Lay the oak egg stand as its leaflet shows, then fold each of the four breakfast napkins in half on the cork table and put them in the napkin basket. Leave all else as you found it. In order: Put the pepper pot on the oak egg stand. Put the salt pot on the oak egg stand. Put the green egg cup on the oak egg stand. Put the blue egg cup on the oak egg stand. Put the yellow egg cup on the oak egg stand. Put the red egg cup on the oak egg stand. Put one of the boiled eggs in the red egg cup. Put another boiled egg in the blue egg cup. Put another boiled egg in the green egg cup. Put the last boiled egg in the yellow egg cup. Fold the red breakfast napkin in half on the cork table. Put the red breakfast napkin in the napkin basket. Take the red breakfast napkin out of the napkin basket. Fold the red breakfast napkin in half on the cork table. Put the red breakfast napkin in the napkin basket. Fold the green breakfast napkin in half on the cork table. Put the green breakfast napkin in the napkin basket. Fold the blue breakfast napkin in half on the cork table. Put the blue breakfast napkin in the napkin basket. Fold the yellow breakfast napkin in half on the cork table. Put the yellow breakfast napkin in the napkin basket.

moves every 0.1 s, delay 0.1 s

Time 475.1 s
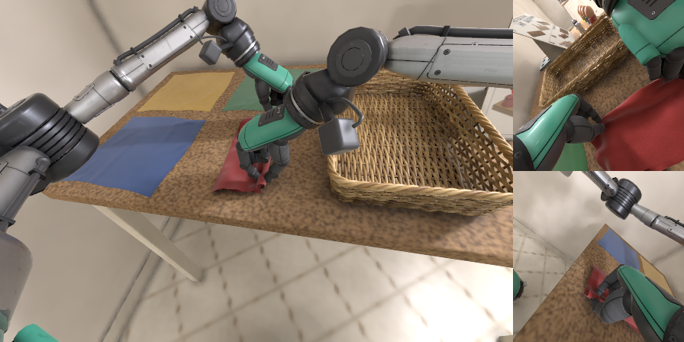C547 R491569312492600502403491522000t515539622i517554623m507545563r490543556l478542551e586523258 L499569353491600503403491523000t516453624i515438626m506455563r490458556l478458551e418535308 E522528

hold
Rt501504499
R500500500 L501500500
R499501500t500501500i500499500m500500502r500499502l500499501 L502501499t500497498i501509497m500500502r500500502l501501501
Rt500494502i499505502m500499507r500497504l501498505 L503502499t500509500i501503499m500501504r500501504l501501502
R499501500t500490502i499509502m500499510r500498508l501497506 L502501499t500517501i500498500m500503508r500501506l501502507
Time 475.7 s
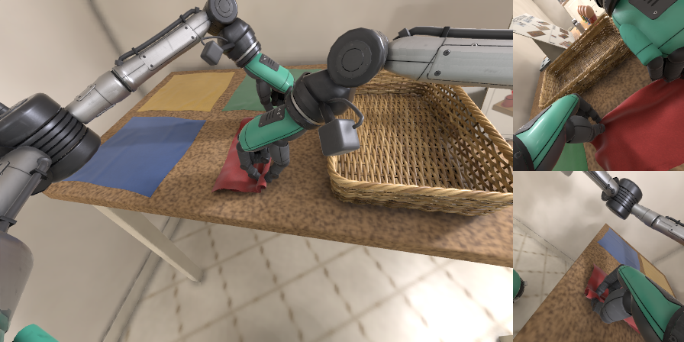C547 R491569312492600502403491522000t516540622i517555623m507545563r490543556l478542551e586523258 L500570353491600502403491523000t516453624i515438625m506455563r490458557l478458551e419535308 E522528

R500500500i499509502r500499505l501498507 Lt499517500i499496500m500501509r500501504
Ri499505501m499500505l500499504
Rr500500502 Lt500504500r500500502l500501502
Rl500500501 Lm500500502
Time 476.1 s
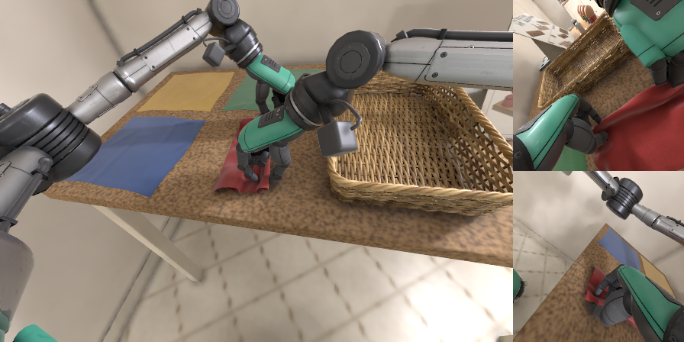C547 R490570312492600502403491522008t515530624i515564625m507543573r490541563l479539558e586523258 L500570353491600502403491523009t515470624i515436625m507457572r490459562l479460558e419535308 E522528

Rm500500501r500500502 Lr500500502l500500501
Rr500500502 Lr500500502
hold
Lr500501501
Lr500501501
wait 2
R500500500500500502500t500504500i501495500 L501500500500500501500t500495500i501504500
R500500500500500503500 L501500500500500503500
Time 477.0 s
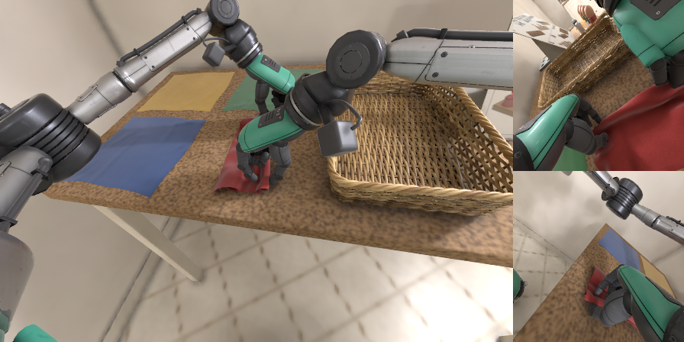C547 R490570312492600502403491522009t516530624i515564625m506543574r490541566l479539559e586523258 L500570353491600502403491523009t515471624i515435625m507457574r490460566l479461559e419536308 E522528

R500501499501500503500i500494500 L500500500500500504500t500495500
R500501499501500503500t499503500i500495500 L500500499501500503500t500495500i500504500
Rt499503500i500495500 L500500499t500496500
R500500500500500501500t500504500i501494500 Lt500495500i500504500
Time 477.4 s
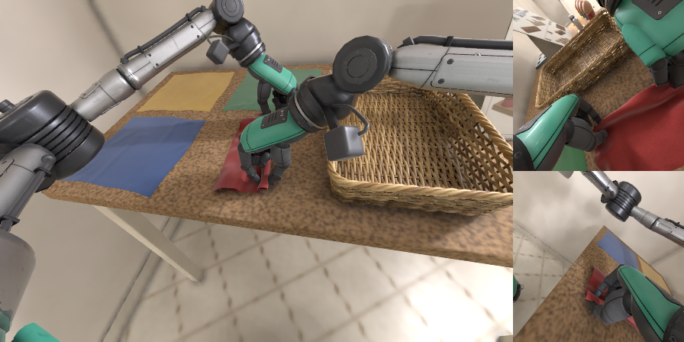C547 R490570312487599503403487522002t516533624i516558626m506543574r490541566l479539559e587525258 L500570353487599503404486523002t515465624i516440625m507457574r490460566l479461559e420535309 E522528

R499501500t500505500i501494500 Lt499495500i500504500
Rt500505500i501494499 L499499500t500495500i501504500
Rt500505500i501494498 L499499500t500495500i501505500
Rt500507500 Lt500494500i501505500
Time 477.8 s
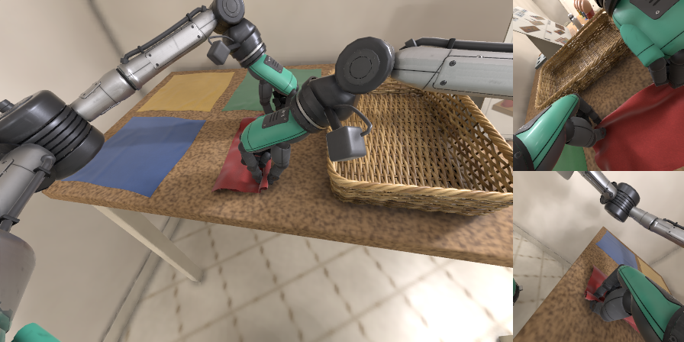C547 R490570312486599503404486523000t515536625i517551626m506543574r490541566l479539559e588525257 L500570353487599503404486523000t515460625i516444626m507457574r490460566l479461559e420535309 E522528

R499501500t500508499 Lt500494499i501506499
Rt500510499 Lt500493499i501508498
Rt500510498 L499500500t500493498
Rt500509497i500496499 Lt500488496i501512496m500500498r500500499l500500499
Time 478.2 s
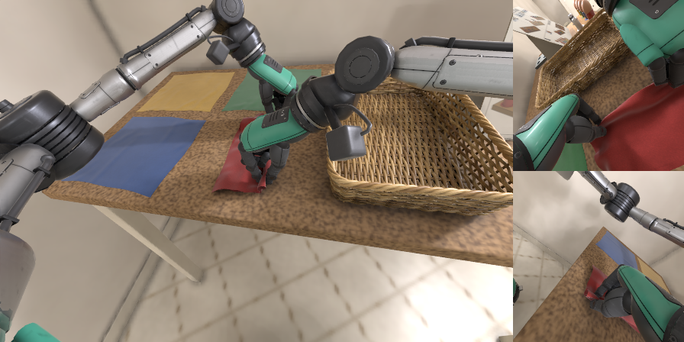C547 R490570312486599503404486522000t515537626i517552626m506543574r490541566l479539559e588525258 L500570353487599503404486523000t515459626i516444627m507457574r490460566l479461559e420535309 E522528

Rt501512495i501491497m500500498r500500498l500501498 Lt501484494i503517494m500500497r500500497l500500497
R499501500t501516494i502486495m500500497r500500497l501500497 Lt501483494i503518494m500500497l501500497
R499501500m500500497l501500497 Lm500500497r500500497
Rm500500497r500500497l501501497 Lm500500497r500500497l501499498
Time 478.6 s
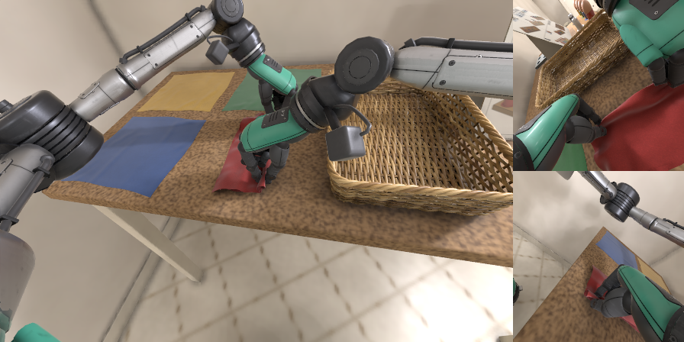C547 R490570312486599503404486522000t515539625i516552626m506543573r490541564l479539558e588525257 L500570353487599503404486523000t516459626i517445627m507457572r490460563l479461557e420535308 E522528

Rm500500497r500500497l501500498 Lm500500497l500500498
Rm500500497l500500498 Lm500500497r500500497l500500498
Rm500500497r500500497l500500498 Lm500500497r500500497l500500498
Rm500500497l500500498 Lm500500497l500499498
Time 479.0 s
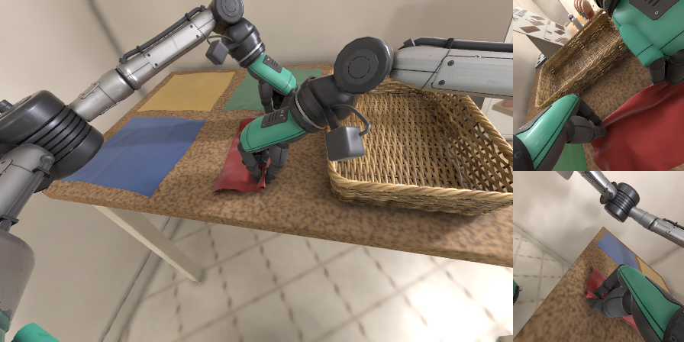C547 R490570312486599503404486522000t515539625i516552626m506543569r490540561l479539555e587526258 L500570353487599503404486523000t515460626i516446626m507457568r491460560l479460555e420535308 E522528

R500499500m500500497r500501497l500501498 L500498500m500500497r500499498l500499498
R501496500500500499500m500500497l500501498 L501495500l500499498
R502492500r500501498 L503491500500500499500m500499498r499499498
R503488500500500498500m500501498r499501498l500501499 L504488500499500498500r499499499l500499499
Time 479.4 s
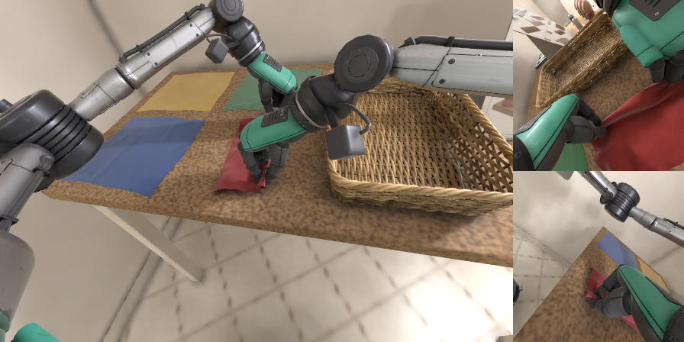C547 R490569312487599503403487522000t515539625i516552626m506543565r490541558l479540552e587525257 L500569353487599503404486523000t515460626i516446626m507457564r491459558l479459552e420534308 E522528

R505486500499500498500 L505486500499500498500m500499499
R506485500499500498500m500501499r499501499e500488498 L506485500500500498500m500499499r500498499
R508485500500500497500r500501499 L508485500500500498500
R509485500500500497500 L509484500499500497500
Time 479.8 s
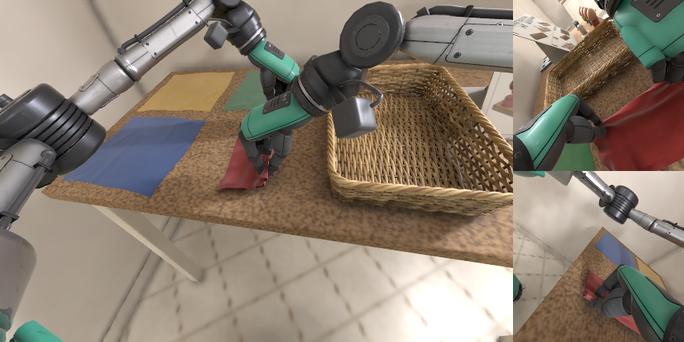C547 R492564312489599502403489523000t515539625i516552626m506545563r490542556l478541551e587522257 L502564353490599502403489523000t515460626i516446626m507455563r490458556l478458551e422533309 E522528

R510486500499500497500 L511485499499500497500
R512486500499500497500 L512486499500500497500
R512486499499500497500 L512487500500500497500
R512487499 L512487500
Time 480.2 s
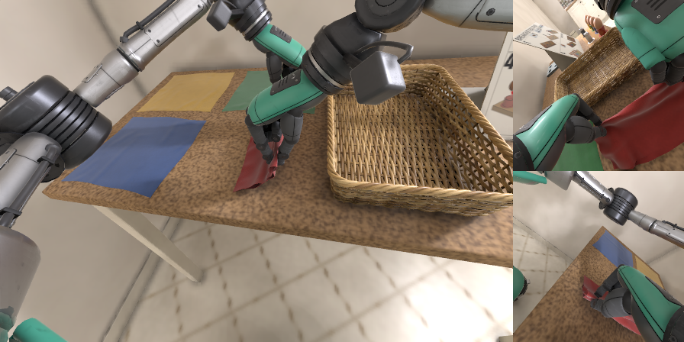C547 R497558312494600502403494523000t515539625i516552626m506545563r490543556l478541551e588518256 L507558353494600502403493523000t515460626i516446626m507455563r490457556l478458551e426531310 E522528

R512488500499500498500 L512487500499500498500
R512487500499500497500 L513487500499500497500
R511488499 L512488499
R510490499500500498500 L510489499500500498500
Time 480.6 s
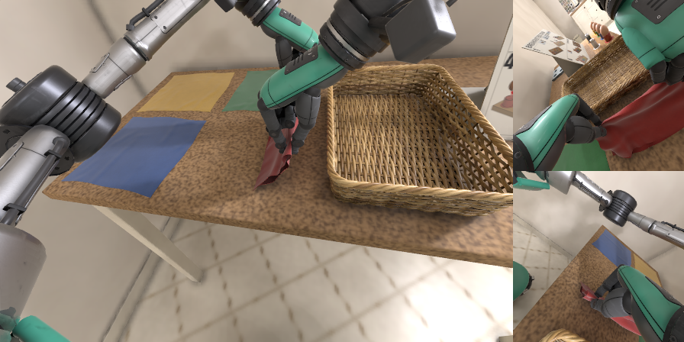C547 R502552312497600500403497523000t515539625i516552626m506545563r490543556l478541551e590516254 L512552353497600500403497523000t515460626i516446626m507455563r490457556l478458551e431529311 E522528

R508492499 L508491499
R505494500500500499500 L505494500500500499500e502494500
R503496500499500499500e499494499 L503497500500500499500
Re499494499
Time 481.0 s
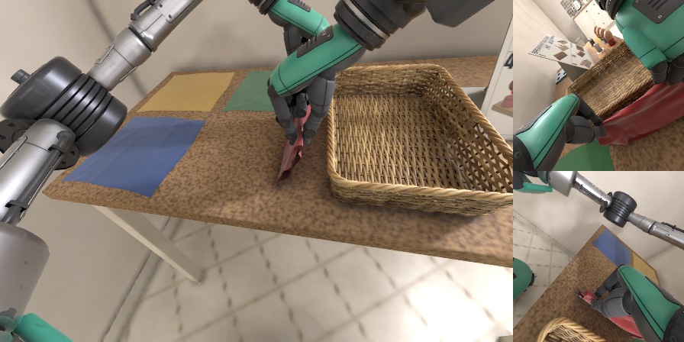C547 R506549312499600500403499523000t515539625i516552626m506545563r490543556l478541551e591514253 L516548353499600500403499523000t515460626i516446626m507455563r490457556l478458551e433527311 E522528

hold
hold
L500498500
hold
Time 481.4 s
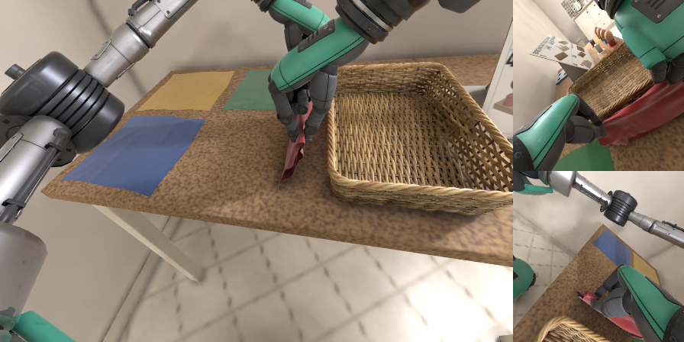C547 R506548311500600499403500523000t515539625i516552626m506545563r490543556l478541551e590512252 L516548353500600500403500523000t515460626i516446626m507455563r490457556l478458551e433526311 E522528

hold
L499499500
hold
hold
L500499499
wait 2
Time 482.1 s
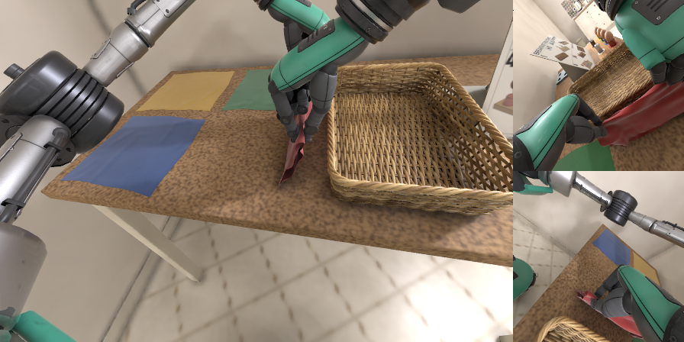C547 R506548311500600499403500523000t515539625i516552626m506545563r490543556l478541551e590512252 L516547353500600500403500523000t515460626i516446626m507455563r490457556l478458551e433526311 E522528

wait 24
R503500500 L503500500
R507500500 L507500500
R512499499 L512500499
R515499499 L516499499
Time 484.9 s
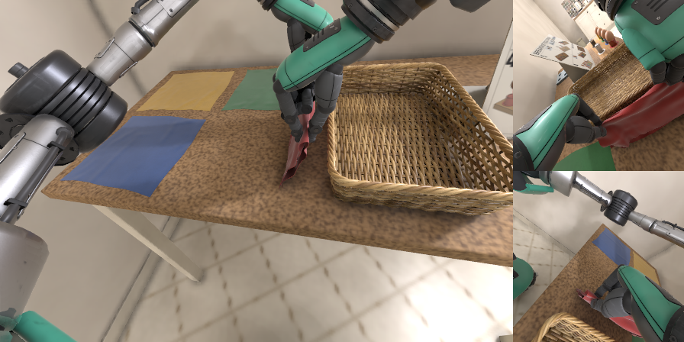C547 R508548311500600500403500523000t515539625i516552626m506545563r490543556l478541551e591513252 L518548353500600500403500523000t515460626i516446626m507455563r490457556l478458551e435526311 E522528

R518500499 L518500499
R520502498 L520501498
R521502498 L521502498
R521503497 L521503497
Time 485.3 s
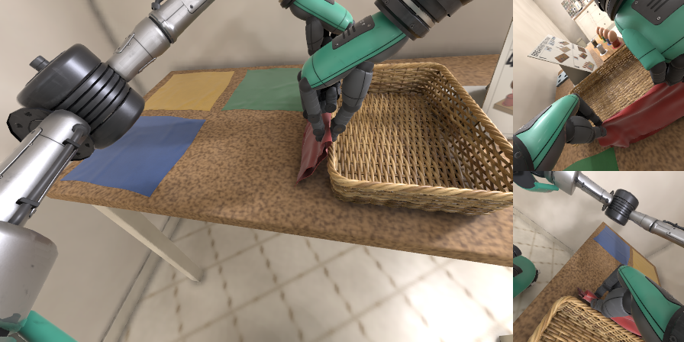C547 R515548311500600500403500523000t515539625i516552626m506545563r490543556l478541551e595515248 L525548352500600500403500523000t515460626i516446626m507455563r490457556l478458551e441526311 E522528

R520504497 L520504497
R520505497e511503488 L519505497
R520506496e511502487 L520506496
R519506496 L520507496
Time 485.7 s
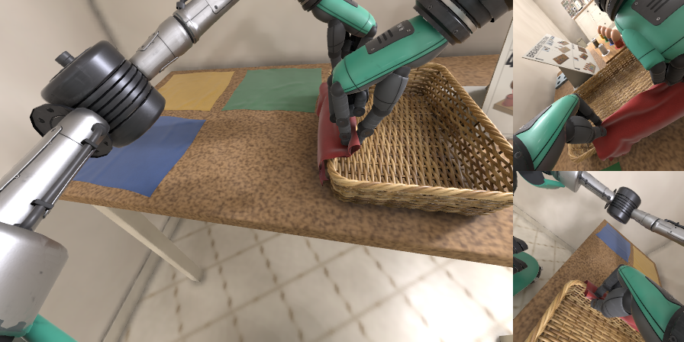C547 R525551310500600500403500523000t515539625i516552626m506545563r490543556l478541551e600517244 L535550351500600500403500523000t515460626i516446626m507455563r490457556l478458551e448526311 E522528

R519508496 L519508496
R519509496 L518508496
R518510496 L518509496
R517509496 L518510496
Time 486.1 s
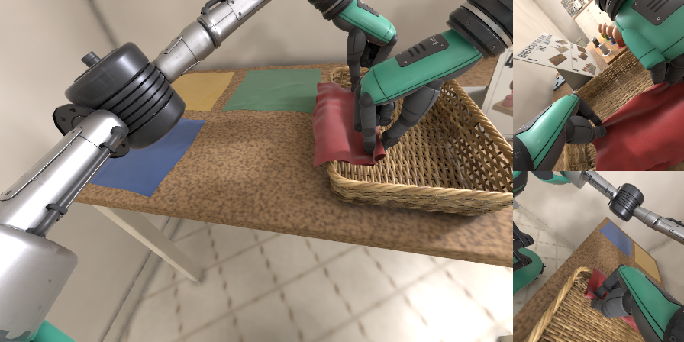C547 R534555308500600500403500523000t515539625i516552626m506545563r490543556l478541551e604520239 L543554349500600500403500523000t515460626i516446626m507455563r490457556l478458551e455527310 E522528

R517510496 L517510496
R517510496 L517510496
R517510495500500501500e508505487 L517511496501500501500
R518511495501500502500e508505486 L518511496501499502500
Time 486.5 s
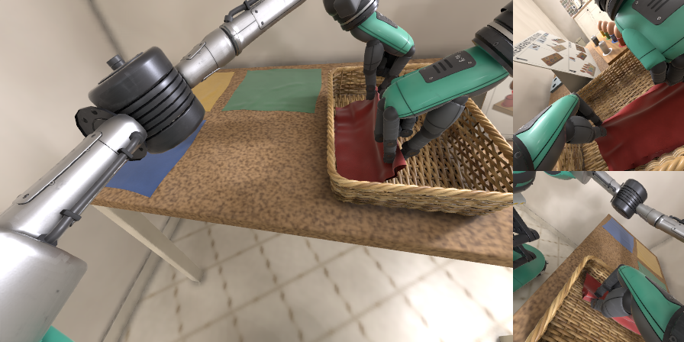C547 R541559306500600500403500523000t515539625i516552626m506545563r490543556l478541551e608523234 L551559348500600500403500523000t515460626i516446626m507455563r490457556l478458551e462528309 E522528

R518511496501500502500 L518510495501499502500
R517511496500500502500 L517511495501500502500
R515510496500500502500 L515510497
R513508497 L513508498501500501500
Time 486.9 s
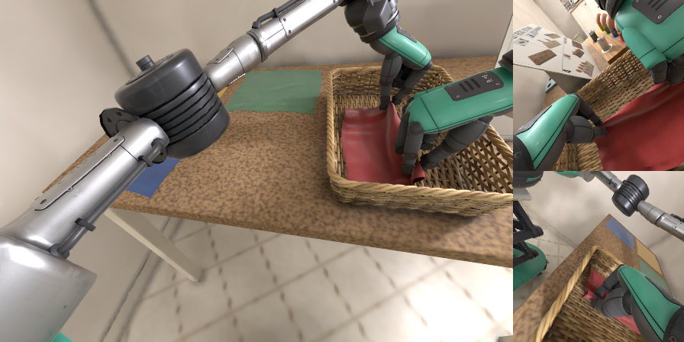C547 R549564305496600501403496523000t515539625i516552626m506545563r490543556l478541551e611526229 L558564346496600501403496523000t515460626i516446626m507455563r490457556l478458551e470529306 E522528

R509505498500500501500 L509505497500500501500
R506504498 L506503498500500501500e510495495
R503502499 L503501499e505495498
L501500500e501498500
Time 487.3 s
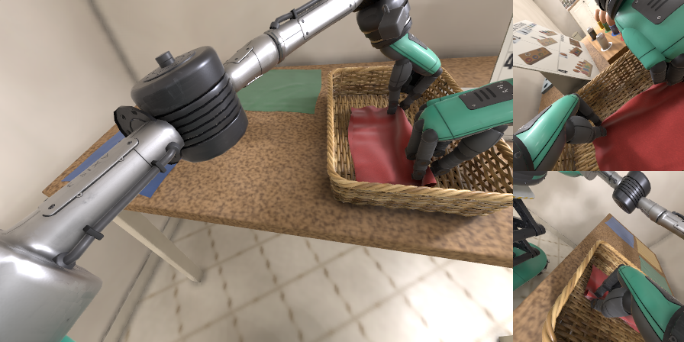C547 R552567304495600501403495523000t515539625i516552626m506545563r490543556l478541551e612528226 L562566345495600501403494523000t515460626i516446626m507455563r490457556l478458551e476528303 E522528

hold
hold
hold
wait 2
R500499500
